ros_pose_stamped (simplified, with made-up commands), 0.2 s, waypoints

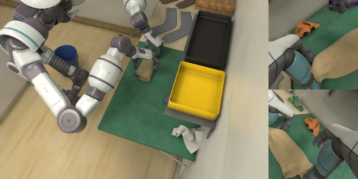R 705 23 903, 7 4 -100, 91 42 8, 95, tips 21 0 153, 30 115 155, 6 116 155. L 709 212 821, 1 -1 -100, -100 7 -1, 62, tips 22 10 153, 30 -74 155, 6 -70 155. Base. Camera 931 -805 1918, -19 53 -83, 95 32 -1
right_pose: {position: {x: 0.7053, y: 0.0227, z: 0.9026}, orientation: {x: 0.538, y: 0.842, z: 0.034, w: 0.019}}
right_gripper: {position: 0.0950}
right_thumb: {thumb_x: 0.0213, thumb_y: 0.0003, thumb_z: 0.1533}
right_index: {index_x: 0.0299, index_y: 0.1154, index_z: 0.1548}
right_middle: {middle_x: 0.0056, middle_y: 0.1160, middle_z: 0.1547}
left_pose: {position: {x: 0.7094, y: 0.2118, z: 0.8205}, orientation: {x: 0.683, y: -0.730, z: 0.008, w: 0.001}}
left_gripper: {position: 0.0618}
left_thumb: {thumb_x: 0.0216, thumb_y: 0.0099, thumb_z: 0.1530}
left_index: {index_x: 0.0298, index_y: -0.0741, index_z: 0.1550}
left_middle: {middle_x: 0.0058, middle_y: -0.0705, middle_z: 0.1547}
base: {forward: 0.0000, left: 0.0000, turn_left: 0.000}

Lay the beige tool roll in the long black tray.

right_gripper: {position: 0.0951}
right_thumb: {thumb_x: 0.0214, thumb_y: 0.0004, thumb_z: 0.1533}
right_index: {index_x: 0.0298, index_y: 0.1149, index_z: 0.1548}
right_middle: {middle_x: 0.0057, middle_y: 0.1162, middle_z: 0.1547}
left_pose: {position: {x: 0.7093, y: 0.2117, z: 0.8206}, orientation: {x: 0.683, y: -0.730, z: 0.008, w: 0.001}}
left_gripper: {position: 0.0567}
left_thumb: {thumb_x: 0.0215, thumb_y: 0.0099, thumb_z: 0.1534}
left_index: {index_x: 0.0298, index_y: -0.0681, index_z: 0.1550}
left_middle: {middle_x: 0.0058, middle_y: -0.0645, middle_z: 0.1547}
base: {forward: 0.0002, left: 0.0001, turn_left: 0.000}
